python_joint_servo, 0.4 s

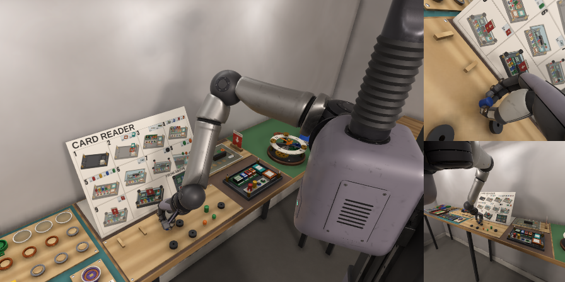R joints 100 13 30 105 45 58 -33, 468 -94 20, 0 0 -100, 88 -48 0, 13, tips 13 26 105, 20 53 105, 6 51 106, -8 34 55. Torso joints 838. Base. Camera 170 487 724, 25 -82 -52, -94 -32 6
arm.servo_j([1.743, 0.227, 0.516, 1.828, 0.794, 1.009, -0.576])
arm.gripper.move(0.013)
arm.move_thumb(0.013, 0.026, 0.105)
arm.move_index(0.020, 0.053, 0.105)
arm.move_middle(0.006, 0.051, 0.106)
arm.move_ring(-0.008, 0.034, 0.055)
torso.move(0.838)
base.move(0.000, 0.000, 0.000)

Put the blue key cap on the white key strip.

arm.servo_j([1.742, 0.228, 0.517, 1.826, 0.797, 1.010, -0.576])
arm.gripper.move(0.000)
arm.move_thumb(0.013, 0.029, 0.103)
arm.move_index(0.020, 0.048, 0.105)
arm.move_middle(0.006, 0.048, 0.105)
arm.move_ring(-0.008, 0.034, 0.054)
